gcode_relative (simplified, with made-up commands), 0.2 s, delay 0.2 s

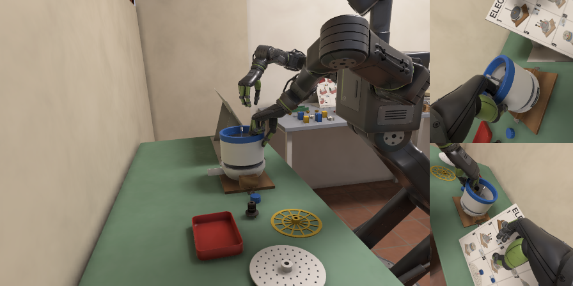R 430 -184 231, 1 0 -100, 73 69 1, 32, tips 15 23 124, 24 70 126, 6 71 125, -10 41 66, -21 39 59. L 426 106 148, 22 18 -96, -91 40 -13, 0, tips 15 -37 123, 23 -49 124, 6 -52 124, -10 -43 56, -22 -42 51. Base. Camera 519 1033 457, 6 -95 -31, -100 -4 -7

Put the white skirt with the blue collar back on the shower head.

T1 G91 G1 X0.0 Y0.0 Z0.0 A0.0 B0.0 C0.0 S32.4
T2 G91 G1 X-0.7 Y-1.2 Z-6.4
